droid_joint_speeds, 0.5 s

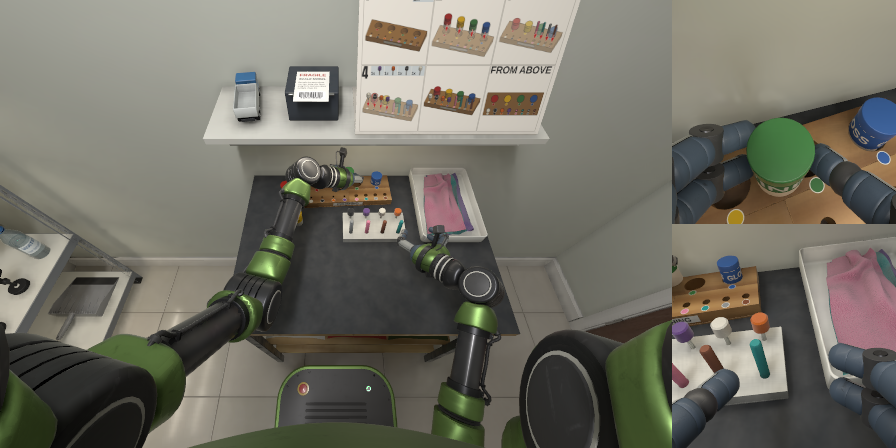R joints 18 -23 131 57 -73 51, 489 -225 131, 85 -2 -52, -3 -100 -1, 54, tips 0 -36 146, 12 35 146, -12 35 146. L joints -14 27 73 51 -66 56, 745 -43 92, 71 -28 -64, -37 -93 0, 30, tips 0 22 145, 12 -25 147, -12 -24 147. Torso joints 595. Base. Head 0 57. Camera 103 -1 787, 54 0 -84, 0 -100 0

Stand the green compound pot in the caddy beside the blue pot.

[0.00, 0.00, 0.00, 0.00, 0.00, 0.00, 0.57, 0.000, 0.000, 0.000, 0.000, 0.000, 0.000, 0.000, 0.000, 0.000, -0.04, 0.10, -0.20, 0.06, 0.06, -0.09, 0.88, 0.000, 0.000, 0.000, 0.000, 0.000, 0.000, 0.000, 0.000, 0.000, 0.000, 0.000, 0.000, 0.000, 0.00, 0.00]
